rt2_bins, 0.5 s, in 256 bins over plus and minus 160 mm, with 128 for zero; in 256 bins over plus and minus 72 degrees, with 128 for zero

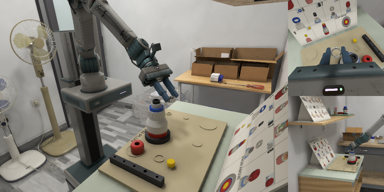R 677 -92 166, 76 -17 -62, -22 -98 0, 30. Camera 980 -553 394, -63 68 -38, 75 66 -6

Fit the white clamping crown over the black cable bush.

0 106 100 137 128 128 128 200
